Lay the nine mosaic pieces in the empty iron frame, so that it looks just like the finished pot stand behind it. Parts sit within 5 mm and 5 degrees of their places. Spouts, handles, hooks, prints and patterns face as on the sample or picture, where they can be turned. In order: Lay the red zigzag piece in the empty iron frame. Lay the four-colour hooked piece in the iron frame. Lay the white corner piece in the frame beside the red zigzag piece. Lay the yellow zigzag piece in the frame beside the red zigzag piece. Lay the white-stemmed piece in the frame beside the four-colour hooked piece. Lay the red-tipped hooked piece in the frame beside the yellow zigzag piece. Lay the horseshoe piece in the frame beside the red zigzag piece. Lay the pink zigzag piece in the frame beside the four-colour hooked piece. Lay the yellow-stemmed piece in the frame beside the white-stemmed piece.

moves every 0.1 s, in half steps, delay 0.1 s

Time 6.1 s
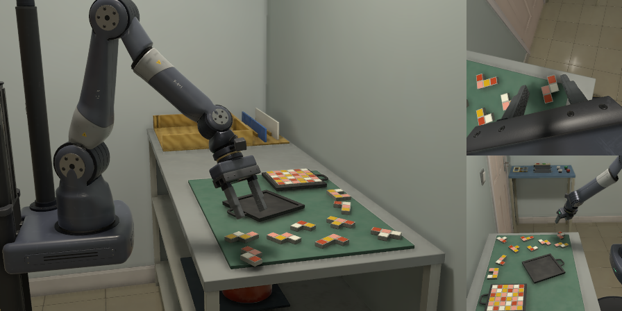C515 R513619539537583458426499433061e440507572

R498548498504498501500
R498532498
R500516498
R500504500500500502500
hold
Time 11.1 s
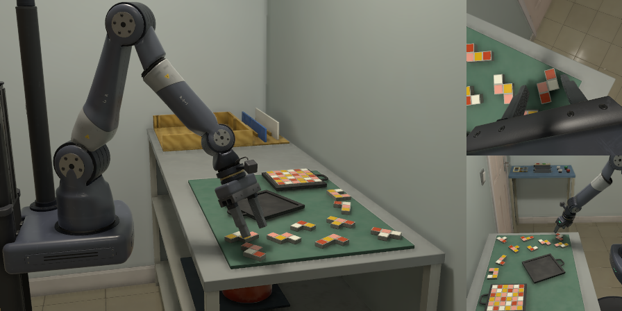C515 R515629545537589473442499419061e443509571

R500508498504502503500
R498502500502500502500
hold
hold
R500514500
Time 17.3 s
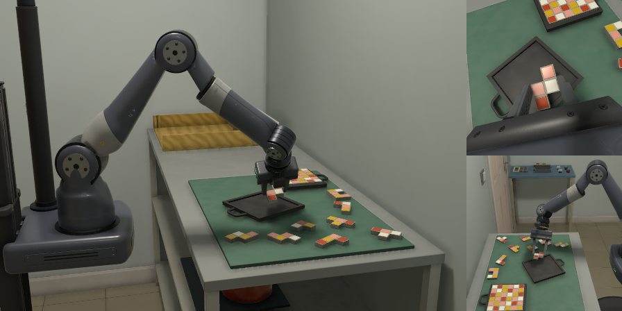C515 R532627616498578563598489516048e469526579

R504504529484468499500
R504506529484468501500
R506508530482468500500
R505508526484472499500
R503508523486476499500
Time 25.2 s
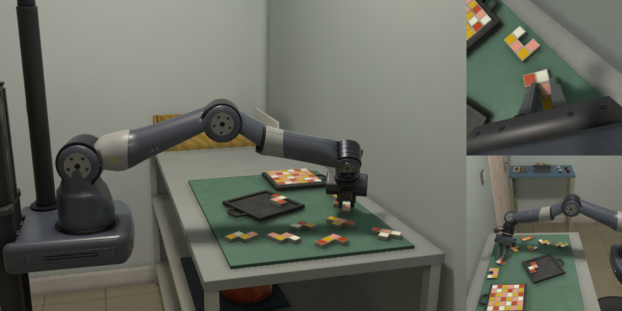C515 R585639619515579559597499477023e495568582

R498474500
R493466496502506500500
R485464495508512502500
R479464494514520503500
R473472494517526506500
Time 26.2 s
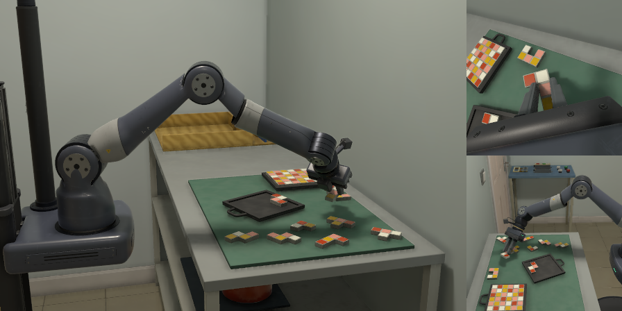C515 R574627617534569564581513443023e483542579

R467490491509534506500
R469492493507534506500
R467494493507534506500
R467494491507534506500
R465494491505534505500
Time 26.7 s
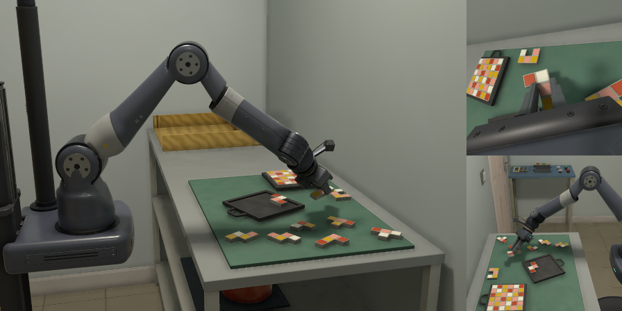C515 R566625615551566555557522421023e474530580

R465494493503534505500
R463496492501534504500
R463496490501534506500
R463496490499534506500
R463498492499534506500
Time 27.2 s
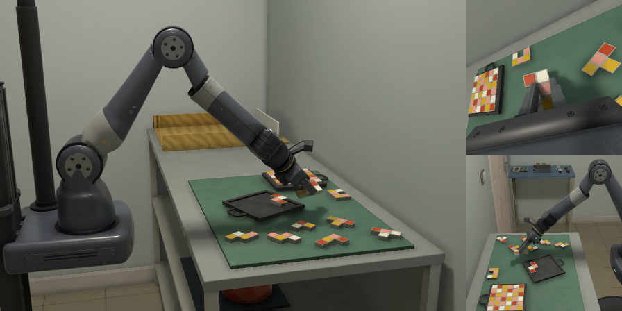C515 R557625613562568540531526408023e466523583

R461500492499534506500
R461500490497534505500
R459500489494536507500
R459502489494536507500
R459500489495534503500
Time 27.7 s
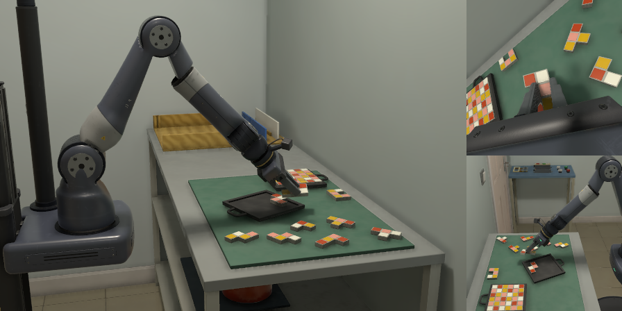C515 R546625610567573514494523403023e456516590

R459502489495534503500
R459502489495534503500
R459504489495534505500
R459504489493536505500
R459504489493534505500
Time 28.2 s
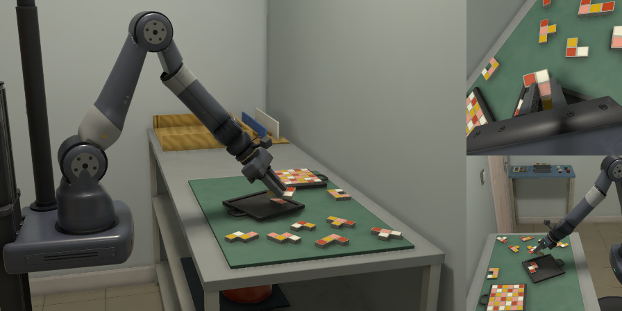C515 R536626608566575491466519408023e451515595

R459506489492534507500
R461506490492534507500
R461508490492534509500
R463508490492532509500
R465510491494532509500
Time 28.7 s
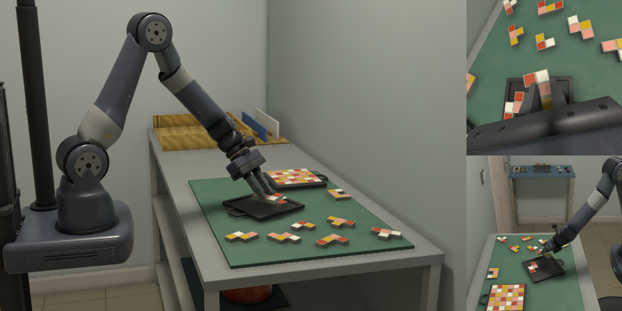C515 R524628605552577464435508425023e450516602

R469510493494528509500
R475508495494522509500
R483510494496516507500
R491510496497512504500
R495506497
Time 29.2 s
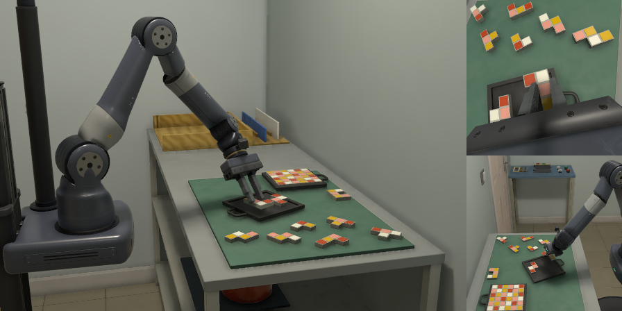C515 R519631604538579451421500439023e452519606

hold
hold
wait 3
R501498496
hold
hold
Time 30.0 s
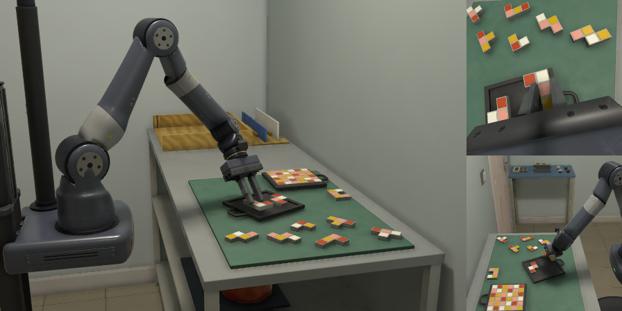C515 R519631604538579451421500439023e452519606

hold
R498502500
R498508502
R498510502500500502500
R500510500
R500512498
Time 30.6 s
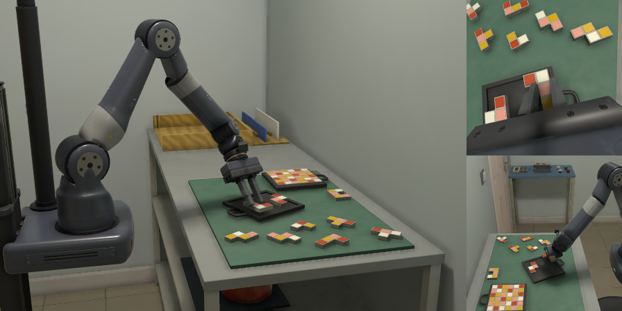C515 R518633604537579451421499439023e453520607

R498514498
R498514498
R498512500
hold
hold
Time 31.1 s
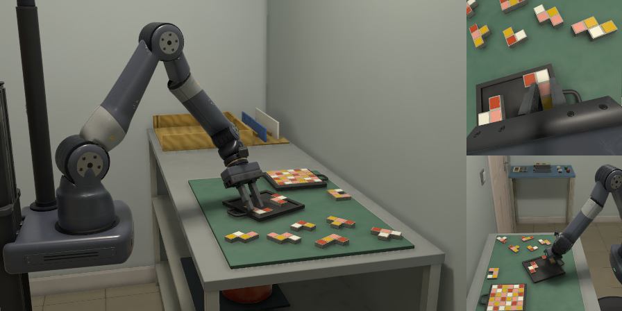C515 R519637604537579451421500439023e456522608

hold
R498500498502500500538
hold
R498498498
hold
hold
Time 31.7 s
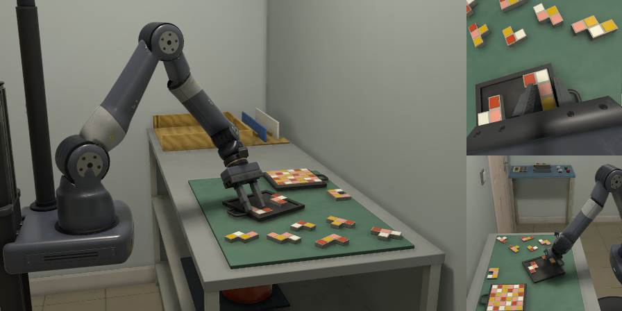C515 R518637604537579451421500439040e455522608

hold
hold
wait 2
R500496498
R500492498
R498486498
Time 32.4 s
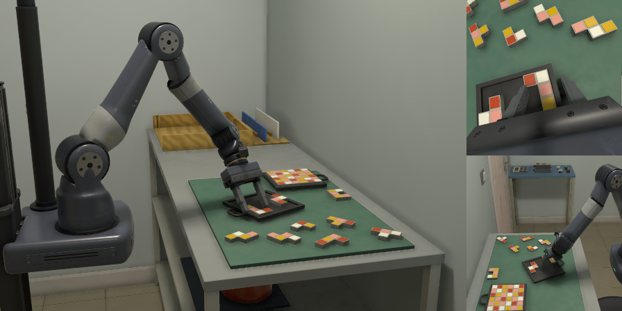C515 R519636604537579451421500439061e455521608

R501478496
R513472488502498498500
R529470478505496497500
R551474462504492499500
R568478449504488503500
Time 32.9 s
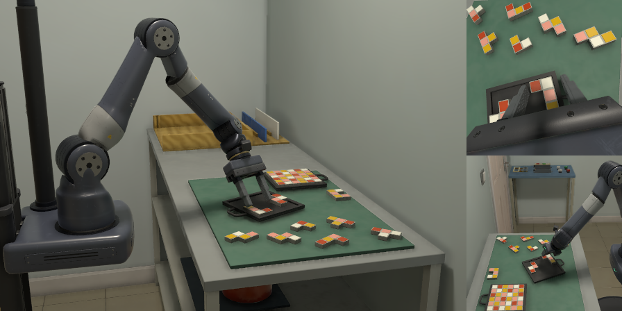C515 R522631602539580453422502438061e453518604

R577486443504486503500
R577492445504484503500
R568498451502484502500
R553502460500486502500
R537508471498490500500
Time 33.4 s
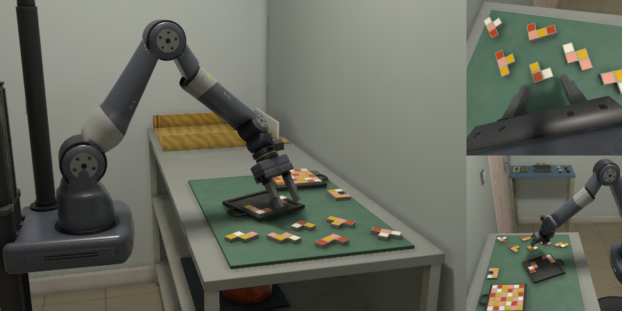C515 R541627588542582461430501428061e460520594

R522510482498494500500
R512504492
R503500496
hold
hold
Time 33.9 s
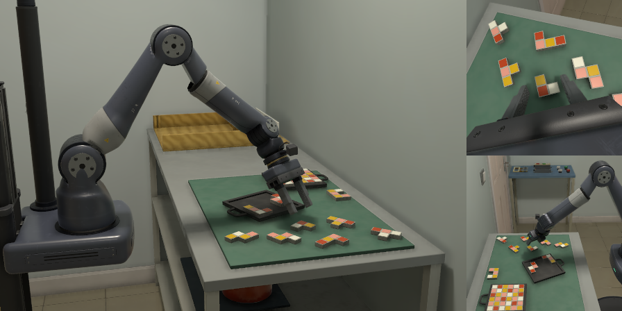C515 R548629583543582462434500425061e464523592

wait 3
R498500502
hold
hold
R498498498
hold
R498506498
R498518500
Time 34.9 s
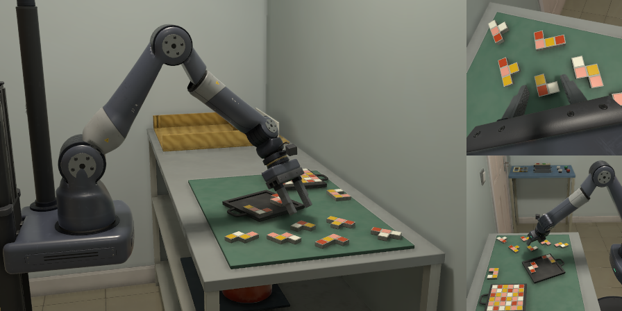C515 R547629584543582462434500425061e464522592

R498528500
R500530500
R500528498500502500500
R498522498
R498516500
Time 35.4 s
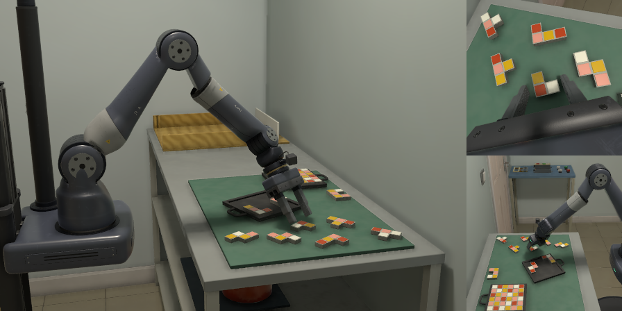C515 R548636584543582462434500425061e467526593

R498510500
R498506500
hold
hold
hold
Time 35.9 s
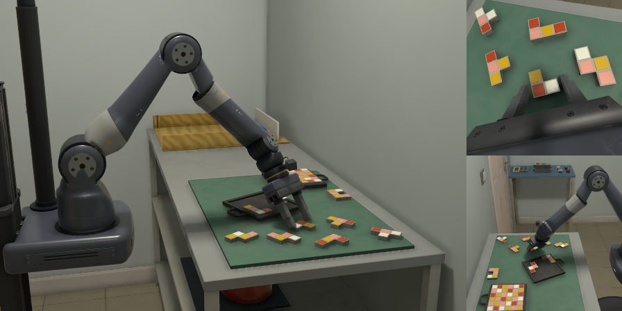C515 R547639584543582462433500425061e469528593

R498498498500500500460
R498498498500500500460
R498498498500500500460
R498498500500500500460
R498498500500500500490
R498498500500500500490
R500492498500500500490
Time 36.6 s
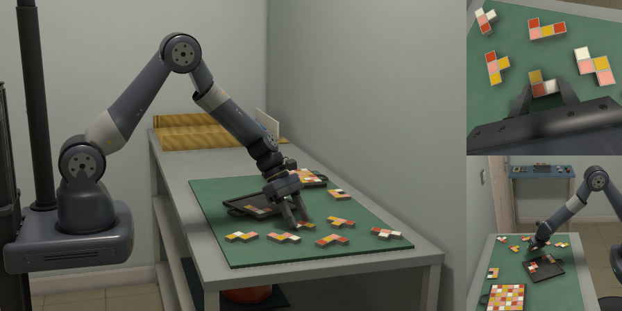C515 R547639584543582461433500425048e469528593

R500482498
R495468503500500498500
R493458513501500496500
R485454532503502495500
R478454559503506495500
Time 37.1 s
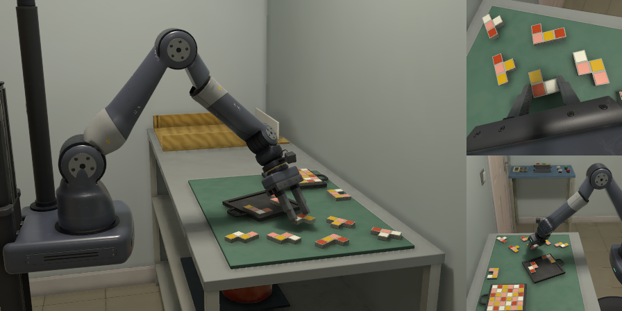C515 R547633585544581462433501425048e466524593

R470462577500508498500
R466476585500506500500
R466486587502506500500
R466492587502508500500
R463498588502510502500
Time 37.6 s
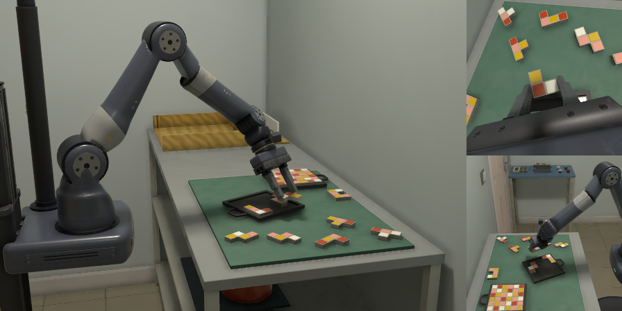C515 R539625608543581460429503430048e457521605

R463502588502508502500
R466508587500508502500
R466512585500508502500
R467514579500508502500
R472514564500508502500
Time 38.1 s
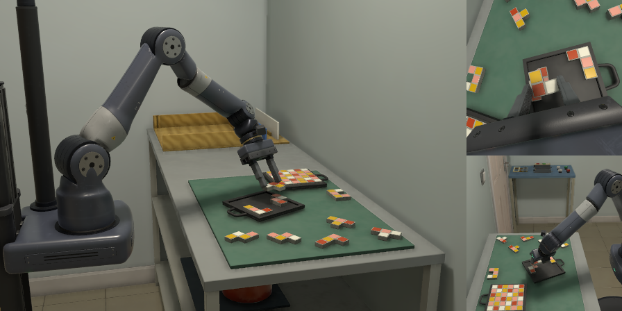C515 R529627632538582457423502436048e456527618

R480516547500506502500
R488518528500504502500
R493514515
hold
hold
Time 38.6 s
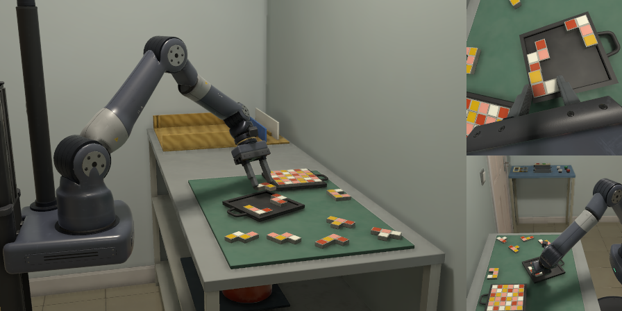C515 R526631642535582455421500439048e456531624

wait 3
R499498496
hold
R501498496
hold
hold
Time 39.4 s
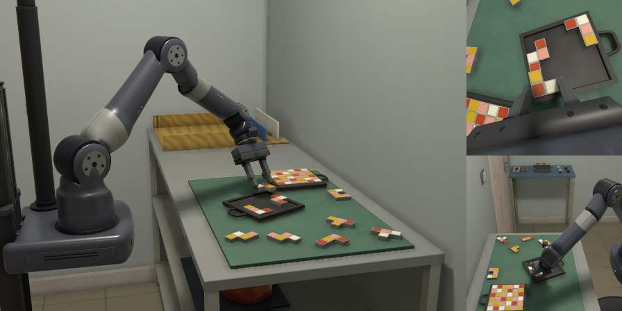C515 R526631642535582455421500439048e456531624

R498504498
R498510500500502500500
R500510500
R500510498
R498512498
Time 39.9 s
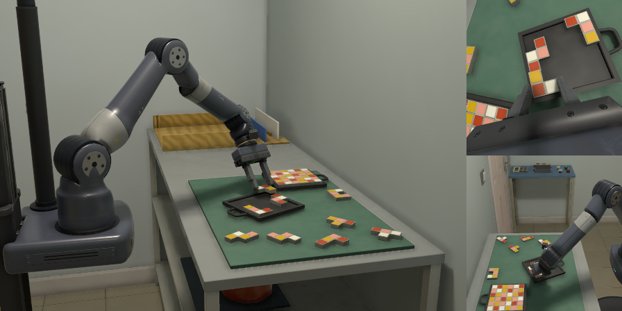C515 R526633642534582454420500440048e457533625

R498512498
R498512498
R498510498
R498506498
hold
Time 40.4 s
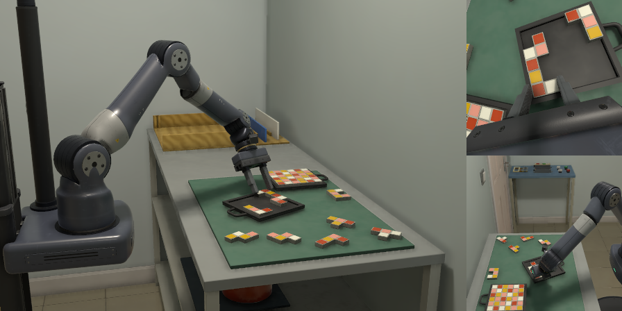C515 R526637642534582454420500440048e458534626

hold
R498500498500500500513
hold
R498498498
hold
hold
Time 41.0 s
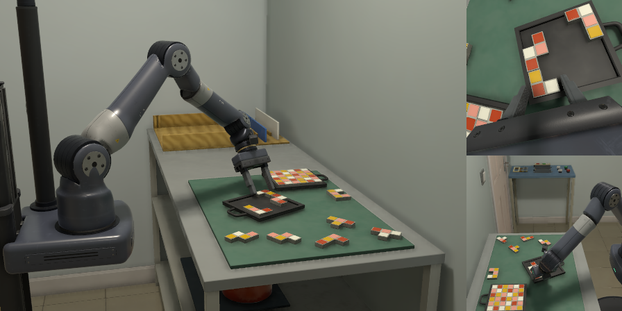C515 R526637642534582454420500440061e458534626

R498494498
R498488498
R498480498
R497476487
R492474470500496498500
